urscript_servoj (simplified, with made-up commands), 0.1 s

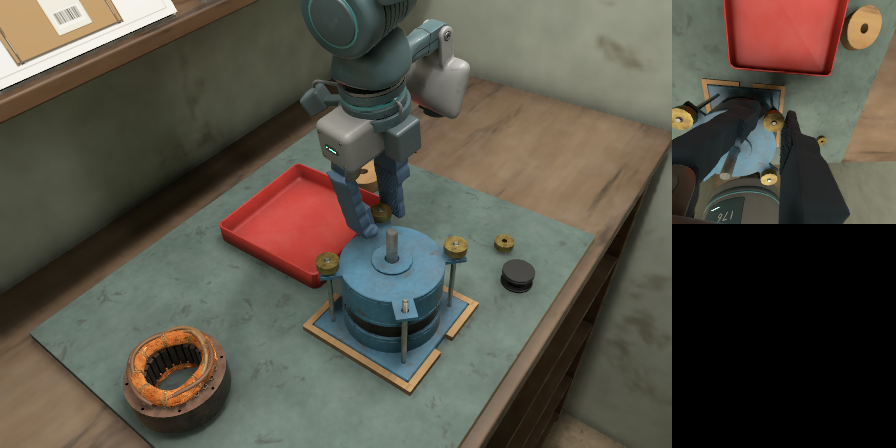R joints 29 37 96 -11 48 -169, 519 -312 121, -7 -12 -99, -53 -83 14, 31. Torso joints 248. Camera 412 180 545, 25 -70 -66, -96 -28 -6
servoj([0.5085, 0.6444, 1.6753, -0.1884, 0.8333, -2.9533])
rq_move(168)
set_torso([0.248])

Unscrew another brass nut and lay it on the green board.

servoj([0.5117, 0.6518, 1.6610, -0.1775, 0.8634, -2.7571])
rq_move(147)
